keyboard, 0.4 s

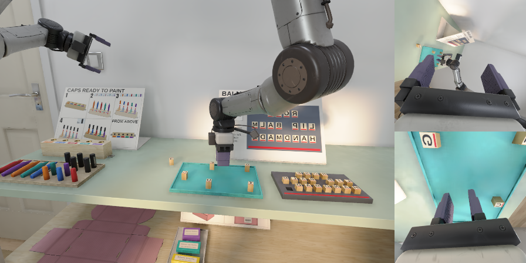R 84 292 692, 0 100 0, 2 0 -100, 32. L -350 -44 862, 85 42 31, 40 -91 12, 94. Base. Camera 1151, 0 27 96, 100 0 0

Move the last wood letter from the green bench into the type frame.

R> a97 w53 q3
